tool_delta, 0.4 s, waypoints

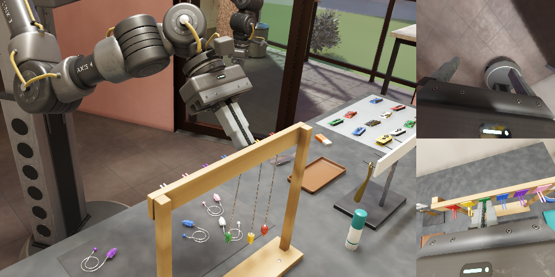R 69 311 545, 49 70 -53, -73 0 -68, 6. L 138 529 1418, 0 100 0, -26 0 -97, 110. Base. Camera 609, 2 49 87, 100 -4 0

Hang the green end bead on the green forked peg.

R500499503500500500494 L500500500 B500500500
